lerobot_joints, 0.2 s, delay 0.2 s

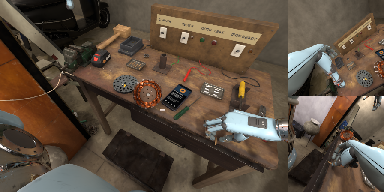R joints 51 71 -49 111 113 -51 -56, 446 -94 785, 0 0 -100, 0 100 0, 12, tips 16 74 126, 26 103 127, 7 103 127, -9 63 68, -21 60 60. L joints 28 88 39 112 86 -99 26, 459 384 1132, 0 0 -100, -100 0 0, 108, tips 16 -23 126, 25 -155 127, 6 -155 127, -11 -156 122, -28 -156 103. Torso joints 272. Camera 156 39 1224, 56 32 -76, 50 -87 0
{"right_j1.pos": 51.0, "right_j2.pos": 70.9, "right_j3.pos": -49.3, "right_j4.pos": 111.4, "right_j5.pos": 113.2, "right_j6.pos": -51.1, "right_j7.pos": -56.3, "right_grip.pos": 11, "right_thumb_x.pos": 16.4, "right_thumb_y.pos": 74.1, "right_thumb_z.pos": 125.7, "right_index_x.pos": 25.6, "right_index_y.pos": 102.7, "right_index_z.pos": 127.3, "right_middle_x.pos": 6.6, "right_middle_y.pos": 103.1, "right_middle_z.pos": 126.9, "right_ring_x.pos": -9.3, "right_ring_y.pos": 63.0, "right_ring_z.pos": 68.1, "right_little_x.pos": -20.5, "right_little_y.pos": 60.4, "right_little_z.pos": 60.2, "left_j1.pos": 27.6, "left_j2.pos": 88.5, "left_j3.pos": 39.2, "left_j4.pos": 111.7, "left_j5.pos": 85.9, "left_j6.pos": -98.9, "left_j7.pos": 25.8, "left_grip.pos": 100, "left_thumb_x.pos": 16.1, "left_thumb_y.pos": -22.9, "left_thumb_z.pos": 126.4, "left_index_x.pos": 24.9, "left_index_y.pos": -155.2, "left_index_z.pos": 127.3, "left_middle_x.pos": 6.5, "left_middle_y.pos": -155.1, "left_middle_z.pos": 127.3, "left_ring_x.pos": -11.4, "left_ring_y.pos": -155.8, "left_ring_z.pos": 122.4, "left_little_x.pos": -28.0, "left_little_y.pos": -155.7, "left_little_z.pos": 103.1, "t1.pos": 272.1}

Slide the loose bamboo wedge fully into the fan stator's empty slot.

{"right_j1.pos": 52.3, "right_j2.pos": 72.2, "right_j3.pos": -47.9, "right_j4.pos": 112.7, "right_j5.pos": 114.4, "right_j6.pos": -52.4, "right_j7.pos": -54.5, "right_grip.pos": 13, "right_thumb_x.pos": 16.3, "right_thumb_y.pos": 73.7, "right_thumb_z.pos": 126.5, "right_index_x.pos": 26.3, "right_index_y.pos": 104.2, "right_index_z.pos": 127.3, "right_middle_x.pos": 6.6, "right_middle_y.pos": 105.2, "right_middle_z.pos": 126.9, "right_ring_x.pos": -9.4, "right_ring_y.pos": 63.0, "right_ring_z.pos": 71.3, "right_little_x.pos": -19.6, "right_little_y.pos": 60.3, "right_little_z.pos": 62.3, "left_j1.pos": 27.6, "left_j2.pos": 88.5, "left_j3.pos": 39.2, "left_j4.pos": 111.7, "left_j5.pos": 85.9, "left_j6.pos": -99.0, "left_j7.pos": 25.8, "left_grip.pos": 100, "left_thumb_x.pos": 16.1, "left_thumb_y.pos": -22.9, "left_thumb_z.pos": 126.4, "left_index_x.pos": 24.9, "left_index_y.pos": -155.2, "left_index_z.pos": 127.3, "left_middle_x.pos": 6.5, "left_middle_y.pos": -155.1, "left_middle_z.pos": 127.3, "left_ring_x.pos": -11.4, "left_ring_y.pos": -155.8, "left_ring_z.pos": 122.4, "left_little_x.pos": -28.0, "left_little_y.pos": -155.7, "left_little_z.pos": 103.1, "t1.pos": 272.2}
